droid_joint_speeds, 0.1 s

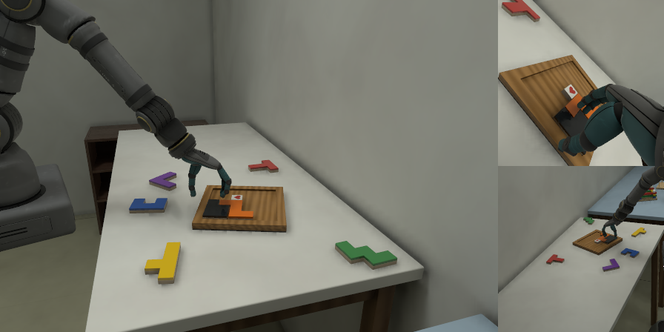R joints 12 19 -14 124 57 3 -53, 459 -178 837, -1 0 -100, 89 -46 -1, 56, tips 13 5 105, 18 73 105, 3 73 105. Torso joints 490. Base. Camera 134 -873 1188, 50 79 -35, 85 -53 0

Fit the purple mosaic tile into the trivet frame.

[1.77, -0.14, 2.10, 0.35, -0.18, -0.15, -0.51, 0.51, 0.000, 0.000, 0.000, 0.000, 0.040, 0.000, -0.005, 0.042, 0.001, 0.000, 0.000, 0.000, 0.00]
